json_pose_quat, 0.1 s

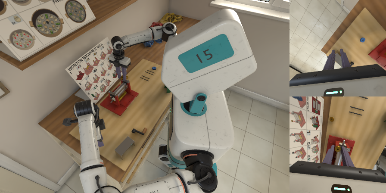R 463 -381 1011, 0 0 -100, -94 34 0, 31. L 461 99 1049, 0 0 -100, 40 -92 0, 22. Base. Camera 214 401 1773, 8 -64 -77, -99 -12 0
{"right": {"position": [0.463, -0.381, 1.011], "rotation": [0.001, -0.573, 0.820, 0.000], "gripper": 0.031}, "left": {"position": [0.461, 0.099, 1.049], "rotation": [0.001, -0.979, -0.205, -0.002], "gripper": 0.022}, "base": [0.000, 0.000, 0.000]}

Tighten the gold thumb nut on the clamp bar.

{"right": {"position": [0.463, -0.381, 1.010], "rotation": [0.001, -0.678, 0.735, 0.000]}}
